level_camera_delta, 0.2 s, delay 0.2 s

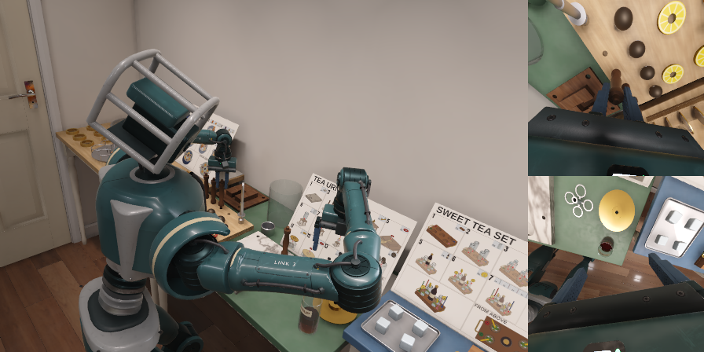R 242 622 819, 0 100 1, 96 0 -29, 110. L -117 772 1412, 0 100 0, -100 0 3, 23. Base. Camera 907, 3 45 89, 100 -7 0

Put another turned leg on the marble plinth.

R500500500 L522458445500500500477
